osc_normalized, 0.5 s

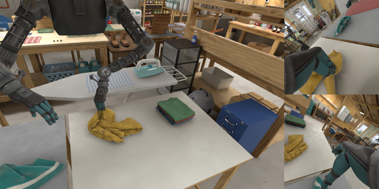R 637 -268 269, 11 12 -99, 69 70 17, 96, tips 15 -12 123, 21 106 124, 4 106 125, -13 107 122. L 452 -12 88, 0 0 -100, -88 48 0, 0, tips 15 -39 125, 21 -49 125, 3 -47 126, -13 -47 122. Base. Camera 1241 -143 740, -73 38 -57, 43 90 5

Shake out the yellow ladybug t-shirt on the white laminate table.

[0.000, 0.000, 0.000, 0.000, 0.000, 0.000, -1.00, 0.000, 0.000, 0.000, 0.000, 0.000, 0.000, 0.000, 0.000, 0.000, 0.000, 0.000, 0.000, -0.019, -0.237, 0.001, -0.008, -0.008, -0.141, 1.00, 0.000, 0.000, 0.000, 0.000, 0.000, 0.000, 0.000, 0.000, 0.000, 0.000, 0.000, 0.000, 0.000, 0.000, 0.133]
